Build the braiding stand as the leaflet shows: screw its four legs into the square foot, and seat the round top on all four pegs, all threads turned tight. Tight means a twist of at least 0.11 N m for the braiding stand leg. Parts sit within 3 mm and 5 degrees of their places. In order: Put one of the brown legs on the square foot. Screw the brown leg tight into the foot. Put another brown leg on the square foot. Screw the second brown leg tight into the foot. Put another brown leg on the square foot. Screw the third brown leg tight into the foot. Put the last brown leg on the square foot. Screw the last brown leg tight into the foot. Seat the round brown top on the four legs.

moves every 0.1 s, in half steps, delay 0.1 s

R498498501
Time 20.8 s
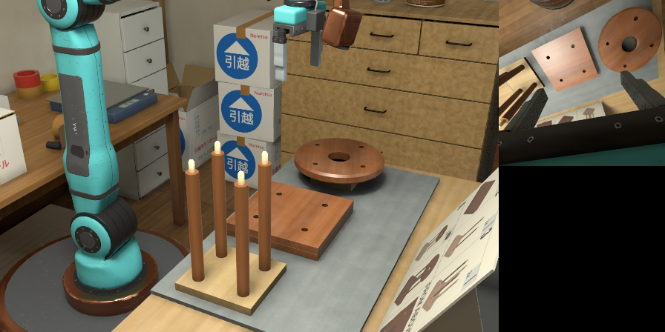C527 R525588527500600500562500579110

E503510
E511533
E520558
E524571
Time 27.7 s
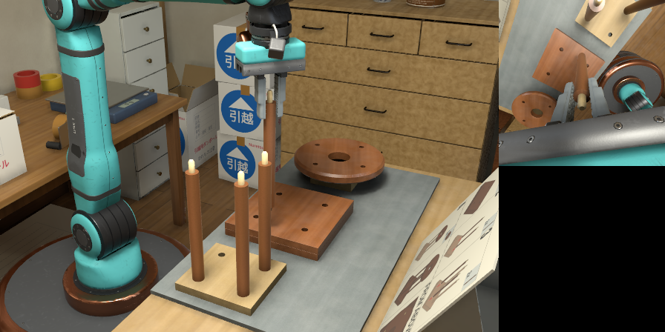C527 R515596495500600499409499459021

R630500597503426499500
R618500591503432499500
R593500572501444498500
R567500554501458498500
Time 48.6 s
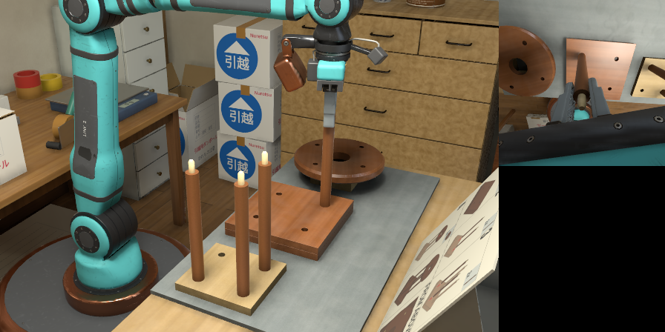C527 R539609513500600500478500403021

hold
hold
R498496500500500500510
R498496500500500500509
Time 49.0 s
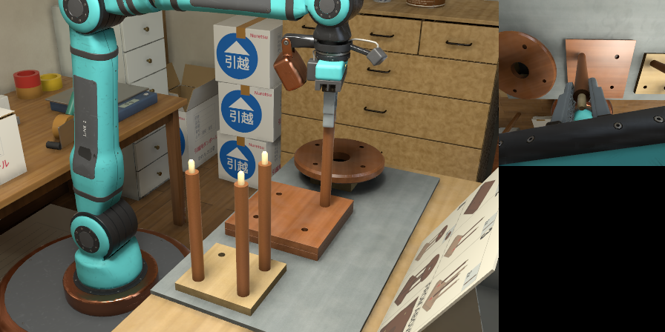C527 R539609513500600500476500403023

hold
hold
R498498500500494500500
R498498500500462500500
R498498500500426500500
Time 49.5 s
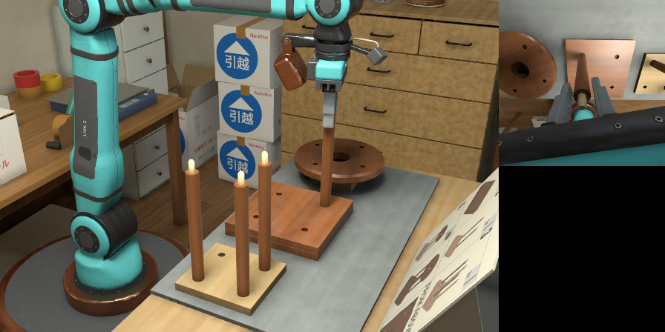C527 R539609513500600500477500403030

R498498500500396500500
R498498500500382500500
R498498500500378500500
R498498500500376500500
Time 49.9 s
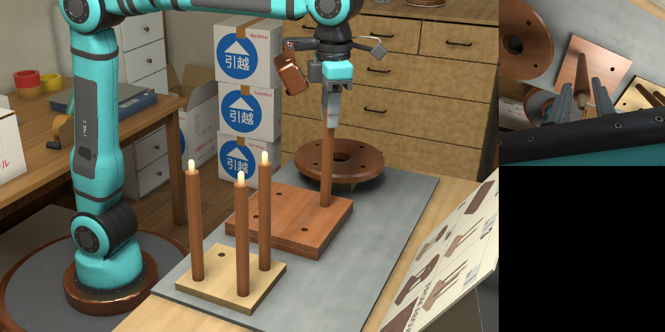C527 R539609513500600500530500405030

R497498501500374500500
R497498501500374500500
R497498500500374500500
R497498500500382500500
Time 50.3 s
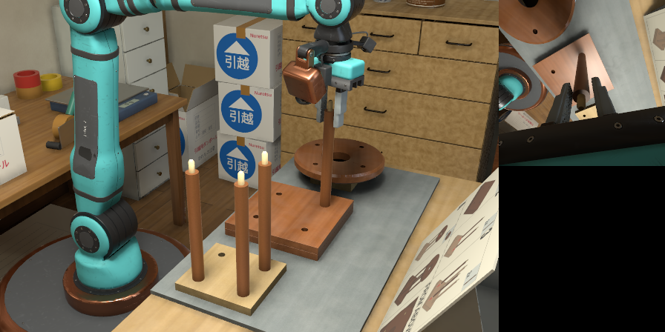C527 R539609513500600500584500445030

R498498501499414498500
R498496501499450498500
hold
R498496500500492500470
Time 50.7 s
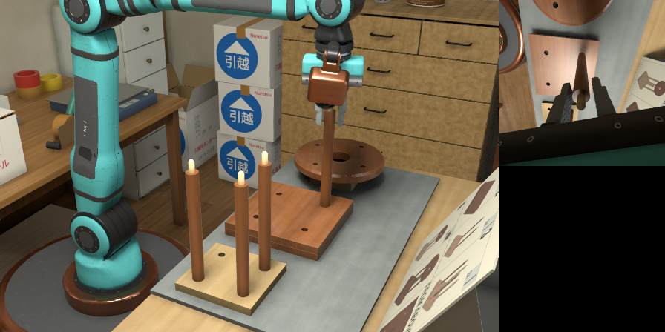C527 R539609513500600500599500488030

R498498500
hold
hold
R498498500500508500500
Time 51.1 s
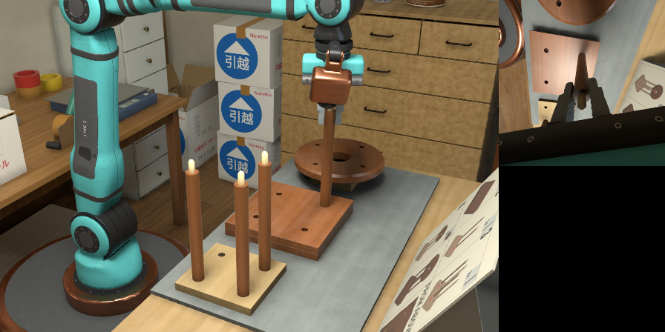C527 R539609513500600500599500490021

R498498500500546500500
R498498500500590500500
R498500500500624500500
R498500501500640500500
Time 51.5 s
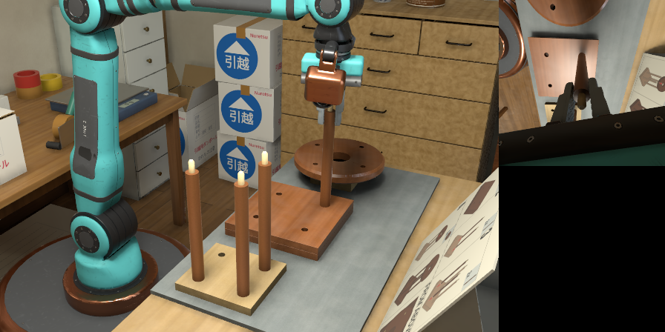C527 R539609513500600500589500454021

R498500501500646500500
R498500501500646500500
R499498502500636500500
R499498502500624500500
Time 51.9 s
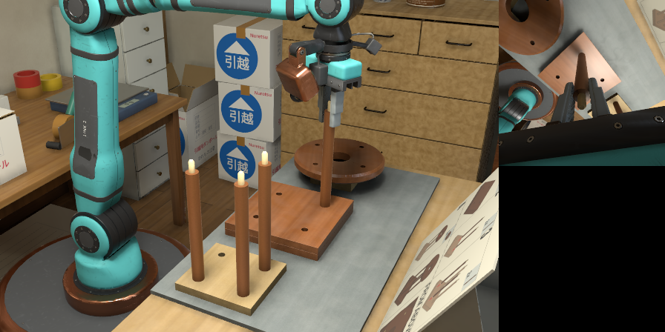C527 R539609513500600500540500408021

R498498499500606500500
R498498500500586500500
R498498500500558500500
hold
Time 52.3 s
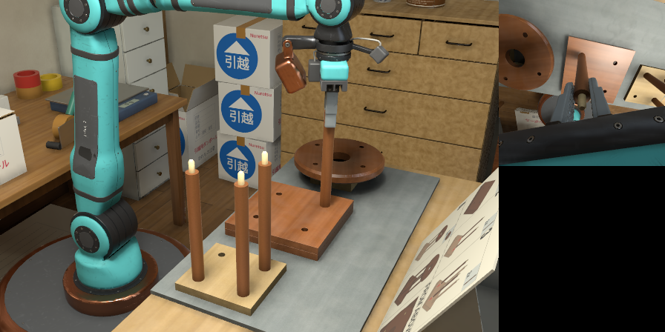C527 R539609513500600500485500401022

hold
hold
hold
hold
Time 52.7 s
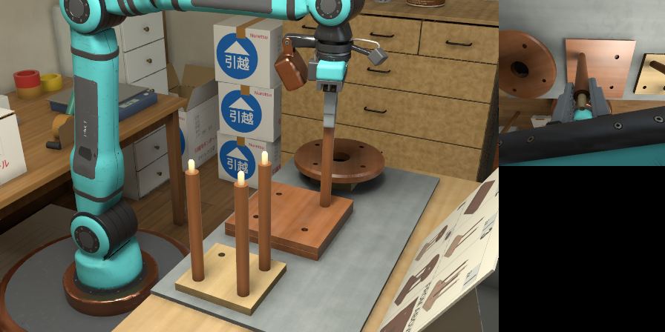C527 R539609513500600500476500403021

R496498501500502500523
hold
hold
R498498500
hold
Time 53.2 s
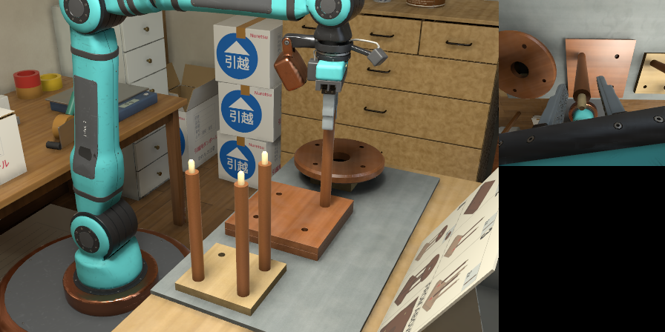C527 R539609513500600500476500403044

hold
R498486500500488500500
R498472500500470500500
R498448500500440500500
R498430498500410498500
R491426491500384498500
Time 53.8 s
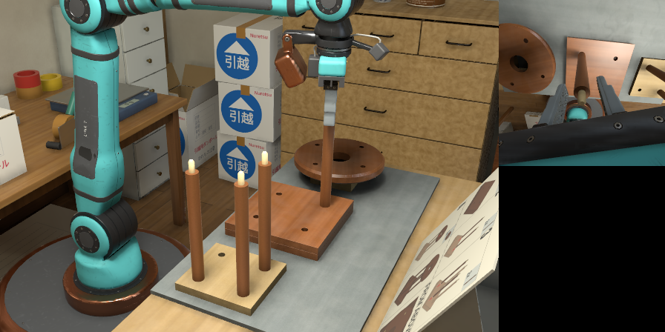C527 R539604513500600500495500400044

R484432480500370500500
R469448460500366500500
R457462437500366500500
R444476419500368500500
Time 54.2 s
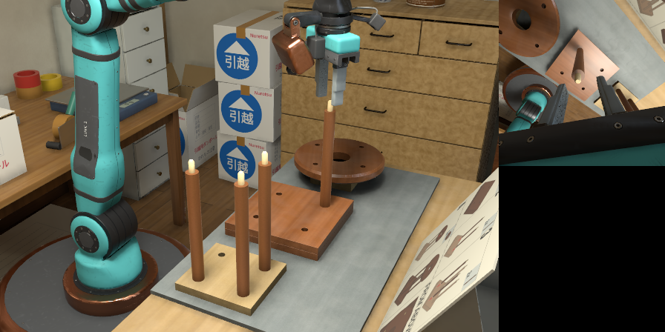C527 R537595509500600500559500420044

R436486409500370500500
R432494403500372500500
R429498400499374498500
R429500399497374499500
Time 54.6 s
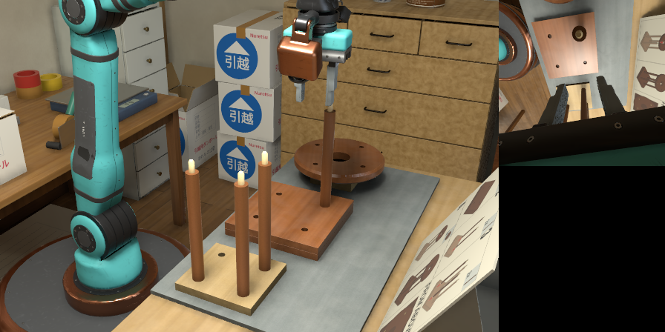C527 R526593493500600501599500486044

R429502399498374500500
R429502400498374500500
R431502400498376500500
R434500405498376499500
